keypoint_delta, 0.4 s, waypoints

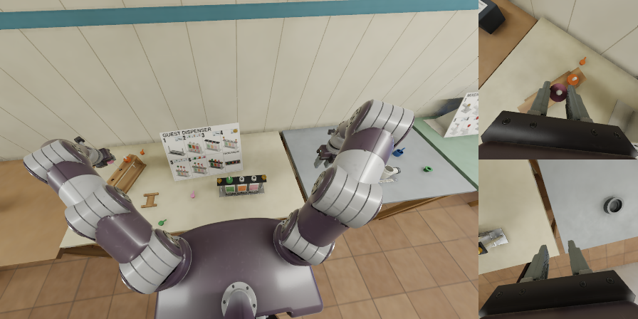R 392 641 411, 0 100 0, 100 0 3, 38. L -662 667 458, -28 84 46, 85 0 52, 32. Base. Camera 1710, 0 82 57, 100 0 0

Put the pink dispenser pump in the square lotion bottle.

R500500500500500500500500500 L631476479542500498548499538 B500500500
